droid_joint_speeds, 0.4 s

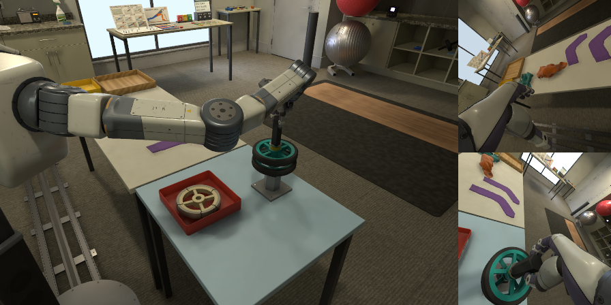R joints 69 66 -53 53 101 -75 -51, 592 -576 306, 0 0 -100, 85 53 0, 36, tips 15 21 124, 24 72 125, 6 72 125, -10 40 66, -21 39 60. L joints -17 70 51 120 77 -92 14, 404 477 397, 0 0 -100, -100 0 0, 96, tips 15 12 123, 21 -106 124, 4 -106 125, -13 -107 122, -28 -104 102. Torso joints 740. Base. Camera -328 -791 765, 77 34 -54, 40 -92 0

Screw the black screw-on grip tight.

[0.24, -0.29, 0.02, -0.61, -0.04, -0.48, -0.81, 0.70, 0.000, 0.007, 0.000, 0.000, -0.009, 0.000, 0.000, 0.000, 0.000, 0.000, 0.000, 0.000, 0.000, 0.000, 0.000, 0.00, 0.00, 0.01, 0.01, 0.00, -0.01, 0.01, 0.00, 0.000, 0.000, 0.000, 0.000, 0.000, 0.000, 0.000, 0.000, 0.000, 0.000, 0.000, 0.000, 0.000, 0.000, 0.000, 0.000, 0.000, 0.000, 0.000]
